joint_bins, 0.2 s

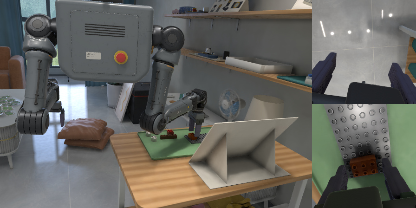R joints -13 -12 45 121 4 -103 29, 232 -461 50, 0 0 -100, -98 -19 0, 62. L joints -30 0 6 132 16 -102 -21, 249 303 66, 0 0 -100, 0 -100 0, 94. Torso joints 456. Base. Camera -943 -84 591, 94 -12 -31, -10 -99 8

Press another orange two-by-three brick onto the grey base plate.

140 145 137 120 142 115 151 167 128 128 128 128 128 128 128 255 128 128 128 128
